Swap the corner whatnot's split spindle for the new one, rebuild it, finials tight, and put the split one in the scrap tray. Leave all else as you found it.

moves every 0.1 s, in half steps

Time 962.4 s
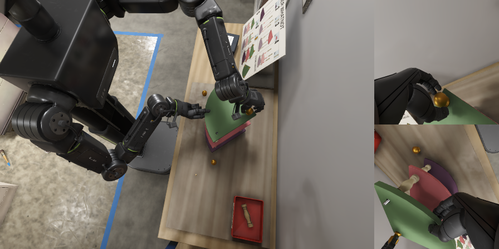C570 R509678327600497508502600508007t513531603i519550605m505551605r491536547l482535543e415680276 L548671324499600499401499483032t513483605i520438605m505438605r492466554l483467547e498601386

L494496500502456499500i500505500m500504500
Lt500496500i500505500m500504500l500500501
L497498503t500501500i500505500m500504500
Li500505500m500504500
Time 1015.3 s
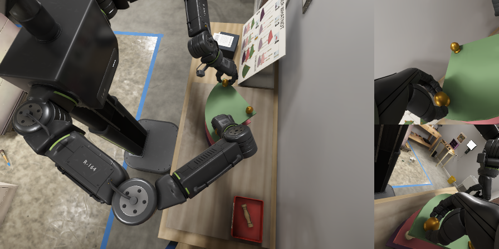C570 R518670305501600500467500594022t512520605i521554606m505555606r492534556l482533550e465614247 L528670357500600500401500517024t512481604i520444605m506445605r492466555l482467550e489606433

Rt501513497i499496498m500497498r500500497l500500498 Lm500502500
Rt501514496i499494498m500495498l501500498 Lt500495499i499502499m500501499
Rl501500498 L496498501t501490498i499505499m499503498r500500498l500500498
Ri499493498m499494498r500500498l501501498 Lt501489498
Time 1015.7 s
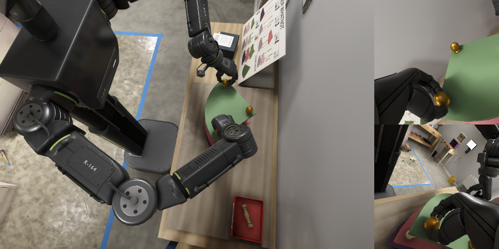C570 R518670304500600500467500594020t512523604i520555605m506555605r492534553l482533548e465614247 L528670357500600500401500517022t512479604i520444605m506446605r492466555l482467550e489606433

R496498501500518500500r500500498 L498498501500518500500t501493499r500500497l501500498
R497498503500560500500r500500498l500500498e471488464 L498498501500560500500i500505499m500504499l501500498e483486528
R497498503500600500500 L500500500501600502500r500500498
R497498505502622499500r500500498l500500498 L498500501501622502500t500493498r500500498l500500498
